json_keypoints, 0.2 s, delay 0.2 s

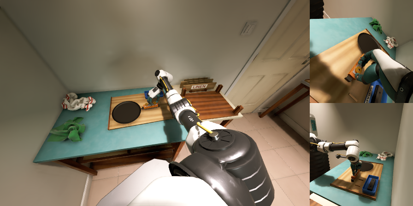R 512 -406 874, 0 1 -100, 21 98 1, 31, tips 16 23 124, 24 70 125, 6 69 125, -10 40 66, -22 39 59. Base. Head -38 47. Camera 62 -55 1493, 53 -42 -74, -62 -79 1
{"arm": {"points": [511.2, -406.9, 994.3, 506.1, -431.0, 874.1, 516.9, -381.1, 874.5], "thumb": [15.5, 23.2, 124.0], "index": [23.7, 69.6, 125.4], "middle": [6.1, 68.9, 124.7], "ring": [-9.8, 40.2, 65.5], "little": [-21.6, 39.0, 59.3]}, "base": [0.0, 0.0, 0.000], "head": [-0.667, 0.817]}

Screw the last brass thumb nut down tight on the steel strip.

{"arm": {"points": [511.2, -406.6, 993.5, 508.5, -418.4, 873.5, 513.5, -394.6, 873.5], "thumb": [16.5, 39.6, 120.7], "index": [22.7, 63.3, 124.2], "middle": [6.4, 62.6, 123.6], "ring": [-9.8, 40.2, 60.4], "little": [-20.1, 40.1, 54.1]}, "base": [0.0, 0.1, 0.000], "head": [-0.665, 0.816]}
